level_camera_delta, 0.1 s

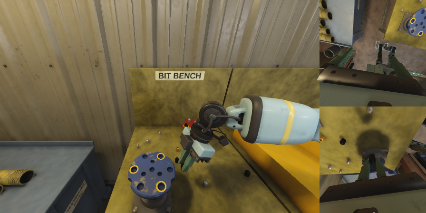R 85 342 261, -33 94 -8, 24 1 -97, 18. L -296 88 86, 0 100 0, 100 0 0, 110. Base. Head 0 24. Camera 472, 0 41 91, 100 0 0

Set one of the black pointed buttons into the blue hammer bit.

R475457512500500500482 L500501500
